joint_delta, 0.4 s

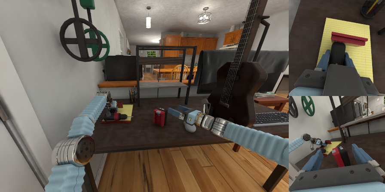R joints 7 -7 -6 115 91 44 67, 546 -238 160, 82 57 -1, 56 -81 -15, 94. L joints -12 50 -5 32 -17 61 1, 789 177 45, 64 -6 -77, -9 -100 0, 45. Torso joints 235. Camera 66 -10 429, 93 -9 -35, -9 -100 0

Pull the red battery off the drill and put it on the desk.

R505468499483444506571501 L505499500530501467507490
